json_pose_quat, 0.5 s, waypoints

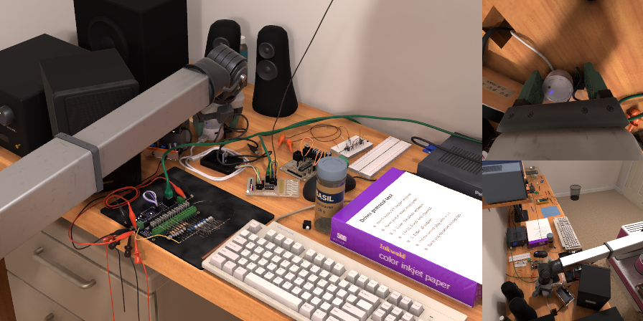R 96 -1179 773, 33 -17 -93, -48 -88 0, 68. Camera -924 -2 1661, 53 -66 -53, -78 -63 1
{"arm": {"position": [0.096, -1.179, 0.773], "rotation": [0.045, 0.952, -0.241, 0.185], "gripper": 0.068}}

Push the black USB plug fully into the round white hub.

{"arm": {"position": [0.097, -1.179, 0.783], "gripper": 0.079}}
